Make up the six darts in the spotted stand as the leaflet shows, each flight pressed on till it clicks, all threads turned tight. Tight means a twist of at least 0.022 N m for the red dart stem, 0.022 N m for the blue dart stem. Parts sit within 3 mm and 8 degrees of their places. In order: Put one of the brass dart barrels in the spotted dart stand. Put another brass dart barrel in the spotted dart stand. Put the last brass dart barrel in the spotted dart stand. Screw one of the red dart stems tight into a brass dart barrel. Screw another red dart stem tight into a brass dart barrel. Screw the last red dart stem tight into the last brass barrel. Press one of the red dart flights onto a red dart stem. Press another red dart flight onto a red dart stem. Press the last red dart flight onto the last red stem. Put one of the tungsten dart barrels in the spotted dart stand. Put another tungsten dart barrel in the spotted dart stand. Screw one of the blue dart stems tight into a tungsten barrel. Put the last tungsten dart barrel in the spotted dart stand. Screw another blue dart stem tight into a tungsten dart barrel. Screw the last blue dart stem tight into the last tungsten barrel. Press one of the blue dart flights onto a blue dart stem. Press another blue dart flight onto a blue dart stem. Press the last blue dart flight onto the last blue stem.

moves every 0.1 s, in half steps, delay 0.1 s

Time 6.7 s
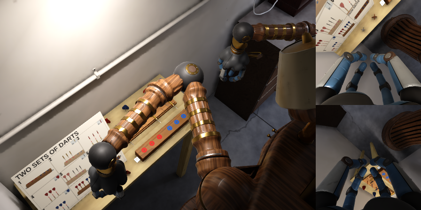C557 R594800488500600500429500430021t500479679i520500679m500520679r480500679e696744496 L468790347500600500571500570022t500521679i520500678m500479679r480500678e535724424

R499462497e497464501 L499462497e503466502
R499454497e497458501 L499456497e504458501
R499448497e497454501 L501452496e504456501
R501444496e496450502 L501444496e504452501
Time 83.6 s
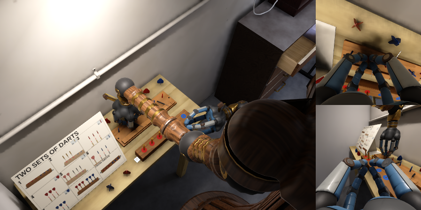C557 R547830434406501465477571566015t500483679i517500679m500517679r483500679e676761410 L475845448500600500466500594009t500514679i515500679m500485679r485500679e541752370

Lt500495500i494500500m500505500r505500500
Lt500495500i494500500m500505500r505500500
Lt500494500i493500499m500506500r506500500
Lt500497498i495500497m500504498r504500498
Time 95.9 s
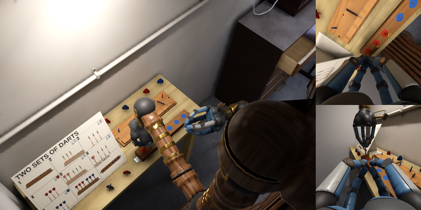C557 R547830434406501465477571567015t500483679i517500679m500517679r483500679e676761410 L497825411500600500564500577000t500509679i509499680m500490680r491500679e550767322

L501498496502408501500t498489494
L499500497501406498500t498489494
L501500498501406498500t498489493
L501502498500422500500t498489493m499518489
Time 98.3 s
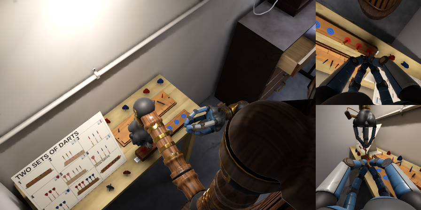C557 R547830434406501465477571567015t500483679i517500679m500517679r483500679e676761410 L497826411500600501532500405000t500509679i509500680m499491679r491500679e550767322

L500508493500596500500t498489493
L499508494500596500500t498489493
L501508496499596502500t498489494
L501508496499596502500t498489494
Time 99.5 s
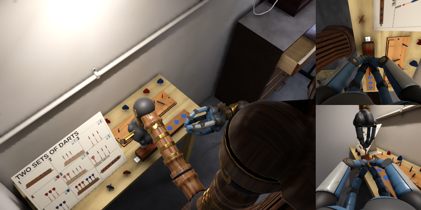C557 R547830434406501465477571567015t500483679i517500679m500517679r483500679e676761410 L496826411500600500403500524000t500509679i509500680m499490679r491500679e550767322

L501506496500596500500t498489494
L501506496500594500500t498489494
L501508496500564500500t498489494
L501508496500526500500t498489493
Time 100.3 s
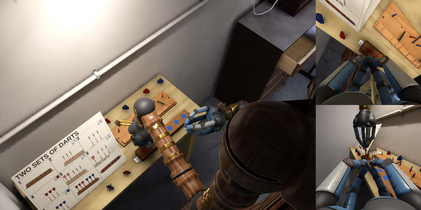C557 R547830434406501465477571567015t500483679i517500679m500517679r483500679e676761410 L497826411500600500437500577000t500509679i509500680m499490679r491500679e550767322

L501496496500498500500t498489494
L499496497500470500500t498489494
L499496497500432500500t498489494r517500490
L502498497500412500500t498489493
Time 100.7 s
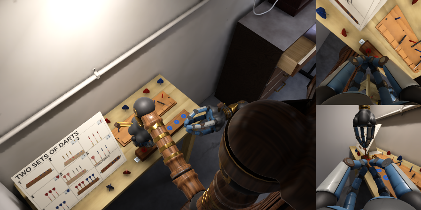C557 R547830434406501465477571566015t500483679i517500679m500517679r483500679e676761410 L496825411500600499419500559000t500509679i509500680m500490679r491500679e550767322

L502498497500406500500t498489493
L501498498500406500500t498489494r516500491
L501498498500406500500t498489494r515500491
L499500497500408500500t498489493r516500490
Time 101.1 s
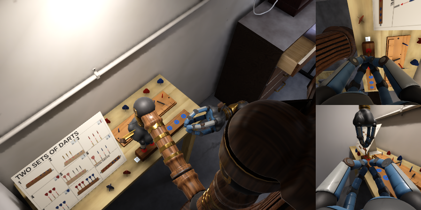C557 R547830434406501465477571567015t500483679i517500679m500517679r483500679e676761410 L497825411500600499400500491000t500509679i509499680m500490679r491500679e550767322

L499500497500408500500t498489493
L499500497500406500500t498489493
L499498497500406500500t498489494
L501498498500408500500t498489494
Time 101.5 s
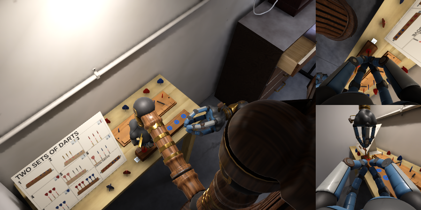C557 R547830434406501465477571567015t500483679i517500679m500517679r483500679e676761410 L496825410500600499431500428000t500509679i509499680m500490679r491500679e550767322

L501500498500408500500t498489494
L499500497500406500500t498489494
L499498497500406500500t498489494
L501498498500408500500t498489493
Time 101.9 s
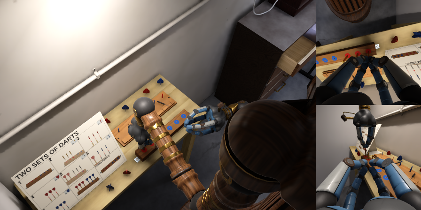C557 R547830434406501465477571567015t500483679i517500679m500517679r483500679e676761410 L496825411500600499495499400000t500509679i509499680m500490679r491500679e550767322

L501500498500408500500t498489493
L499500497502408501500t498489493
L499498497502406501500t498489494
L501498496501406498500t498489494i485501492
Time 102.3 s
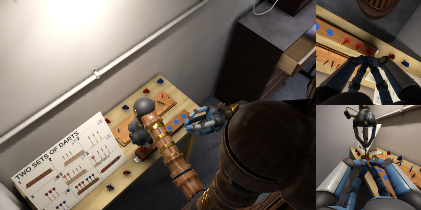C557 R547830434406501465477571567015t500483679i517500679m500517679r483500679e676761410 L496825411500600500561500421000t500509679i509499680m500490679r491500679e550767322

L502498497501408498500t498489494
L501500498500408500500t498489493r516499490
L499500497500406500500t498488493
L499498497500406500500t498489493r515499490
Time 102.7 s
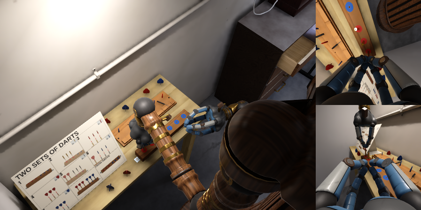C557 R547830434406501465477571567015t500483679i517500679m500517679r483500679e676761410 L497826411500600500598500481000t500509679i509500680m500490679r491500679e550767322

L501498498500408500500t498489493
L501498498502408501500t498489493
L499500497502406501500t498489493r516500490
L501500496500406500500t498489494i485500491
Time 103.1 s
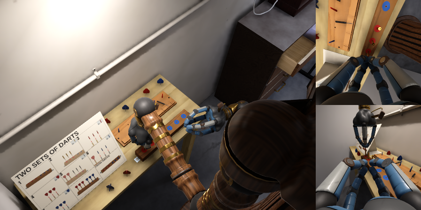C557 R547830434406501465477571567015t500483679i517500679m500517679r483500679e676761410 L496825411500600500587500550000t500509679i509500680m500490679r491500679e550767322

L502498497500408500500t498489494
L501498498500408500500t498489494
L499498497500406500500t498489493r515500491
L499498497500406500500t498489493
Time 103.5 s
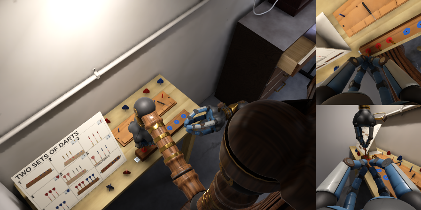C557 R547830434406501465477571567015t500483679i517500679m500517679r483500679e676761410 L497825411500600500533500594000t500509679i509500680m500490679r491500679e550767322

L501498498502408501500t498489493
L501502498502422501500t498489494r516500491
L502508497500458500500t498489494
L502510497500504500500t498489494r516500490
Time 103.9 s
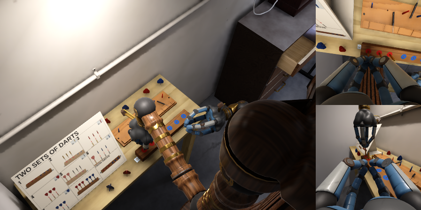C557 R547830434406501465477571567015t500483679i517500679m500517679r483500679e676761410 L497826411499600500479500598000t500509679i509500680m500490679r491500679e550767322

L499508497500552500500t497489493
L501508496500584500500t497489493
L501508496500594500500t497489493m500517490r515499491
L501508496498596499500t497489494
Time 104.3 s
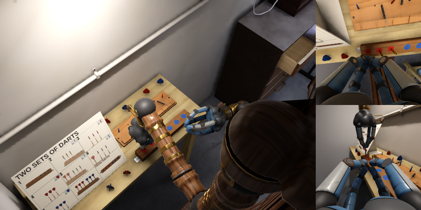C557 R547830434406501465477571567015t500483679i517500679m500517679r483500679e676761410 L496826411499600500531500595000t500508679i509499680m500490679r491500679e550767322

L501508496498596499500t497489494
L501508496500596500500t497489494
L501508496500596500500t497489494
L501508496498596499500t497489494
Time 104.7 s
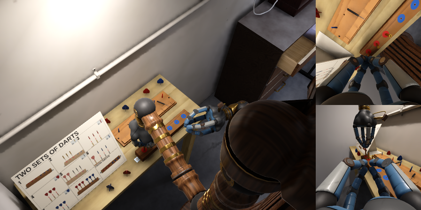C557 R547830434406501465477571567015t500483679i517500679m500517679r483500679e676761410 L496826411499600501586500552000t500508679i509499680m500490679r491500679e550767322

L501508496498596499500t497489494
L501508496500596500500t497489493
L501508496500594500500t497489493
L501508496498594499500t497489493
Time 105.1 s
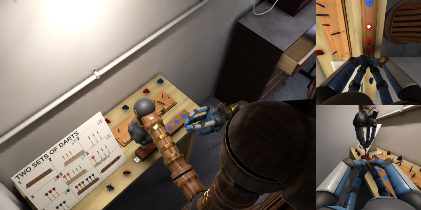C557 R547830434406501465477571567015t500483679i517500679m500517679r483500679e676761410 L496826411500600501599501483000t500508679i509499680m500490679r491500679e550767322

L501508496498596499500t497489494
L501508496500596500500t497489494
L501508496500596500500t497489494
L502508494498596499500t497489494
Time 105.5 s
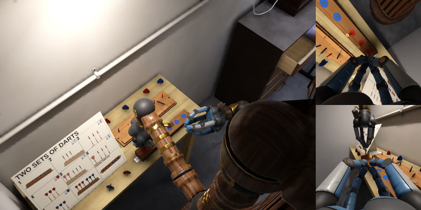C557 R547830434406501465477571567015t500483679i517500679m500517679r483500679e676761410 L496826411500600501563501422000t500508679i509499680m500490679r491500679e550767322

L501508496498596499500t497489493
L501508496500596500500t497489493
L501508496500596500500t497489493
L501508496499594502500t497489494
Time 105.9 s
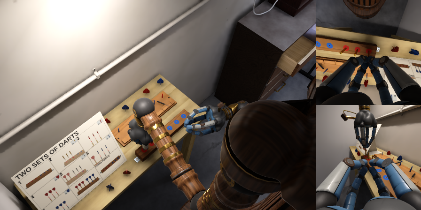C557 R547830434406501465477571567015t500483679i517500679m500517679r483500679e676761410 L496826411501600500497500400000t500508679i509499680m500490679r491500679e550767322

L501508496499594502500t497489494
L502508494500596500500t497489494
L502508494498596499500t497489494
L501508496499596502500t497489494
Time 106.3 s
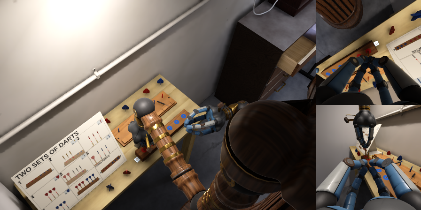C557 R547830434406501465477571567015t500483679i517500679m500517679r483500679e676761410 L496826411500600500432500426000t500508679i509499680m500490679r491500679e550767322

L502508497500596500500t497489493
L502508497500596500500t497489493
L501508496500596500500t497489493
L502508494500596500500t498489494
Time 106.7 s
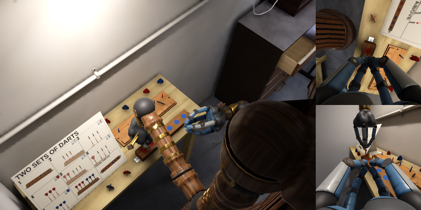C557 R547830434406501465477571567015t500483679i517500679m500517679r483500679e676761410 L496826411500600500401500489000t500508679i509499680m500490679r491500679e550767322

L501508496500596500500t498489494
L501508496499596502500t498489494
L502508497499596502500t498489494m499517490
L503508495500592500500t498489493
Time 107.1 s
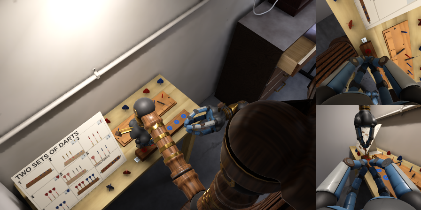C557 R547830434406501465477571567015t500483679i517500679m500517679r483500679e676761410 L496826411499600500418500557000t500508679i509499680m499490679r491500679e550767322

L502508494500562500500t497489493
L501508496500526500500t497489493m500517490
Lt497489494
Lt497489494
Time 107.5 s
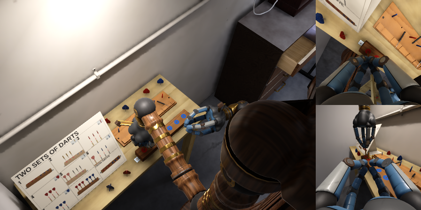C557 R547830434406501465477571567015t500483679i517500679m500517679r483500679e676761410 L496826411499600500437499577000t500508679i509499680m499490679r491500679e550767322

Lt497489494
L502502494t497489494
L502496494498498499500t497489493
L501496496500470500500t497489493i485501491
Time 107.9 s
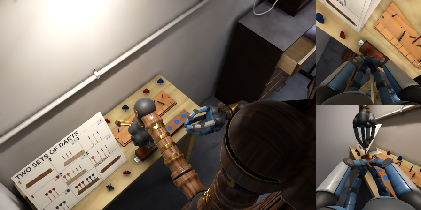C557 R547830434406501465477571567015t500483679i517500679m500517679r483500679e676761410 L497826410500600500436500577000t500508679i509499680m499490679r491500679e550767322

L499496497500432500500t498490494i487501492m500515491r514500492
L501498498500412500500t498490494i486501491m500516490r515500491
L501498498500406500500t498489494i485501491m500517490r517500490
L499498497500406500500t498489494
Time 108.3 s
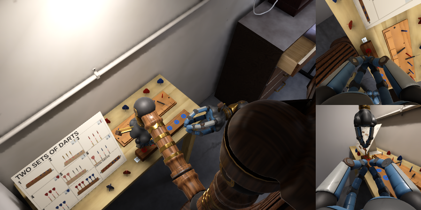C557 R547830434406501465477571567015t500483679i517500679m500517679r483500679e676761410 L497826411500600499404500527000t500509679i509500680m499490679r491500679e550767322

L499498497500408500500t498489494i485500491r516500490
L501500498500408500500t498489494r515500491
L501500498502406501500t498489493
L499500497502406501500t498489493r516500490
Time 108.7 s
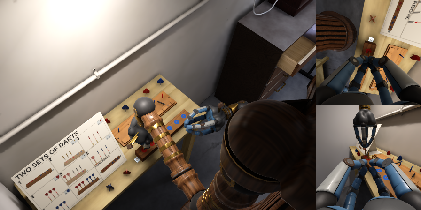C557 R547830434406501465477571567015t500483679i517500679m500517679r483500679e676761410 L497826411500600499410500457000t500509679i509499680m499490679r491500679e550767322

L499498497500408500500t498489493
L501498498501408498500t498489494
L501500498501406498500t498489494r515500491
L501500496500406500500t498489494
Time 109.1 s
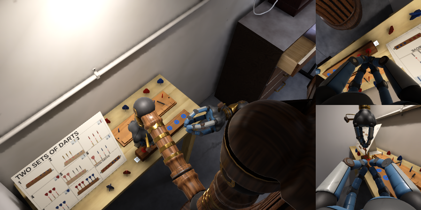C557 R547830434406501465477571567015t500483679i517500679m500517679r483500679e676761410 L497826411500600500460500408000t500509679i509499680m499490679r491500679e550767322

L499498497500408500500t498489493r516500490
L501498498500408500500t498489493
L501500498500408500500t498489494
L499500497500406500500t498489494
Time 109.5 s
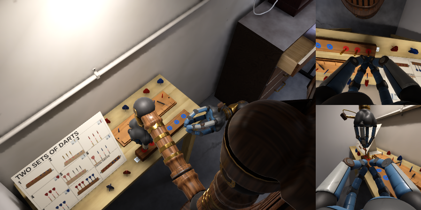C557 R547830434406501465477571567015t500483679i517500679m500517679r483500679e676761410 L497826411500600500529500404000t500509679i509499680m499490679r491500679e550767322

L499498497501406498500t498489494
L499498497503408499500t498489494
L501500496500408500500t498489494
L502500497500406500500t498489494
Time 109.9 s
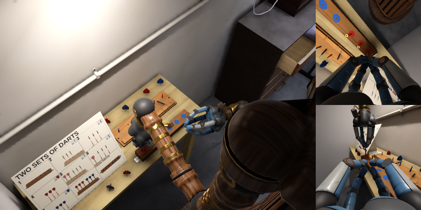C557 R547830434406501465477571567015t500483679i517500679m500517679r483500679e676761410 L497826410500600500585500447000t500509679i509499680m499490679r491500679e550767322

L501498498500406500500t498489493
L501498498500408500500t498489493
L499498497500408500500t498489493
L499498497502406501500t498489494
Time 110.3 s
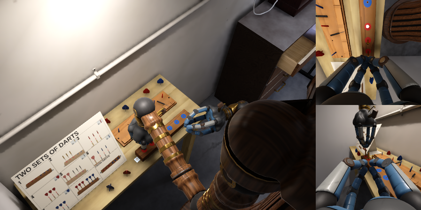C557 R547830434406501465477571567015t500483679i517500679m500517679r483500679e676761410 L497826411500600500599500516000t500508679i509499680m499490679r491500679e550767322

L501498498502406501500t498489494
L502500497500408500500t498489494
L499500497500408500500t498489494
L499498497500406500500t498489493
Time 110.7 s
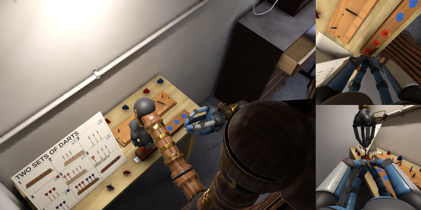C557 R547830434406501465477571567015t500483679i517500679m500517679r483500679e676761410 L497826411500600500564500577000t500509679i509499680m499490679r491500679e550767322

L501498498502406501500t498489493
L501498498502408501500t498489493r516499491
L501500496500408500500t498489494
L499502497500422500500t498489494
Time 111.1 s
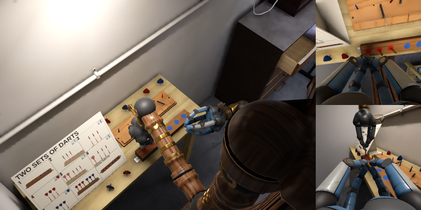C557 R547830434406501465477571567015t500483679i517500679m500517679r483500679e676761410 L497826411499600500498500600000t500508679i509499680m499490679r491500679e550767322

L499508497500458500500t498489494r516500490
L501510498500502500500t498489493i485501492
L502508497500550500500t498489493
L501508496500584500500t498489494
